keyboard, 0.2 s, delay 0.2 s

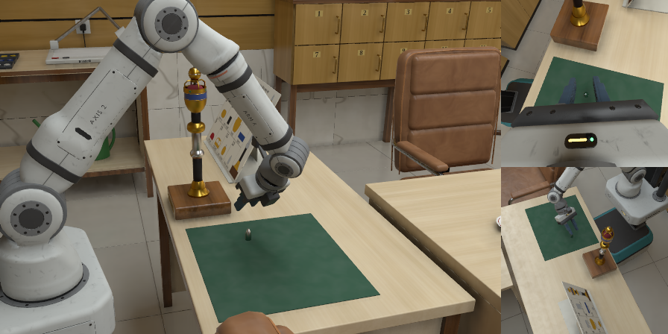R -5 558 1152, -40 74 54, 81 1 59, 32. Camera 651, 0 37 93, 100 -1 0

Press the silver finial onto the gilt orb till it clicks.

> d1 f2
